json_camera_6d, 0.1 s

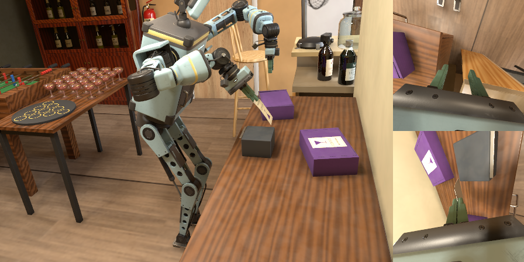R 227 -126 1360, 68 71 15, -68 55 49, 0. L 406 -336 1906, 9 91 41, 29 -42 86, 48. Base. Camera 675, -10 -90 -43
{"right": {"position": [0.227, -0.126, 1.360], "rotation": [-0.267, 0.435, -0.860, -0.679, 0.548, 0.489], "gripper": 0.000}, "left": {"position": [0.406, -0.336, 1.906], "rotation": [-0.951, -0.046, 0.304, 0.295, -0.421, 0.858], "gripper": 0.048}, "base": [0.000, 0.000, 0.000]}

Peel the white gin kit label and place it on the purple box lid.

{"right": {"position": [0.250, -0.149, 1.406], "rotation": [-0.234, 0.437, -0.868, -0.686, 0.558, 0.466], "gripper": 0.000}, "left": {"position": [0.405, -0.336, 1.906], "rotation": [-0.951, -0.046, 0.304, 0.295, -0.420, 0.858], "gripper": 0.048}, "base": [0.000, 0.000, 0.000]}
